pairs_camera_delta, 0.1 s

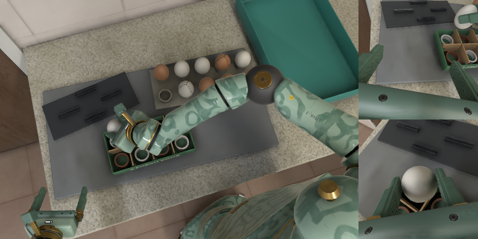R -190 22 954, -62 -10 78, 49 -82 28, 51. L -310 195 857, -1 -62 78, 100 -2 0, 100. Base. Camera 1044, 0 -33 -94

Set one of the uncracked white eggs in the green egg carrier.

R: position x=-12 y=+14 z=-2 rotation rx=-0.1 ry=-0.7 rz=-1.0 grip=-2 | L: position x=+1 y=+0 z=+0 rotation rx=+0.1 ry=-0.1 rz=+0.1 | base forward=+0 left=+0 turn_left=+0.0
